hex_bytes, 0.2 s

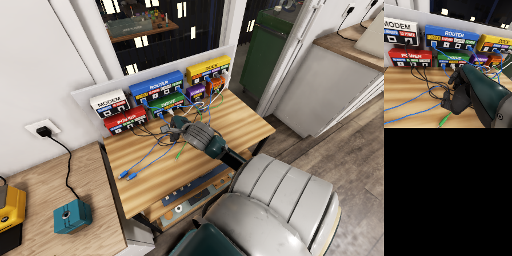R -91 537 396, -47 88 10, -8 -15 99, 10, tips 17 29 106, 18 65 108, 6 43 75, -10 40 66, -21 39 59. Base. Head -46 52. Camera 672, 0 78 62, 100 0 0

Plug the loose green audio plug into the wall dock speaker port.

7577A586092784568DE50800800800800800800800800800800800800800800800800800800800800
